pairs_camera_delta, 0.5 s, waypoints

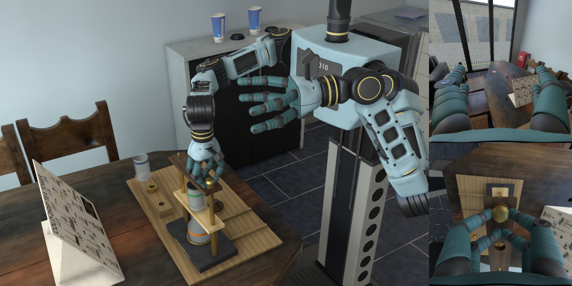R -24 99 1162, 5 85 52, -84 32 -44, 19, tips 19 -17 130, 19 17 131, -19 5 127, -19 -4 127. L 69 -76 797, -99 16 -3, -11 -53 84, 112, tips 19 66 131, 19 -66 131, -19 -66 131, -19 66 131. Base. Camera 992, -6 -86 -51

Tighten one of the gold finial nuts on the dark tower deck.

R: position x=+7 y=-3 z=+1 rotation rx=+1.3 ry=+20.9 rz=+12.7 grip=-15 thumb thumb_x=+0 thumb_y=+30 thumb_z=-17 index index_x=+0 index_y=-44 index_z=-32 middle middle_x=+0 middle_y=-32 middle_z=-25 ring ring_x=+0 ring_y=+32 ring_z=-26 | L: position x=+0 y=+0 z=+0 index index_x=+0 index_y=+0 index_z=+0 | base forward=+0 left=+0 turn_left=+0.0
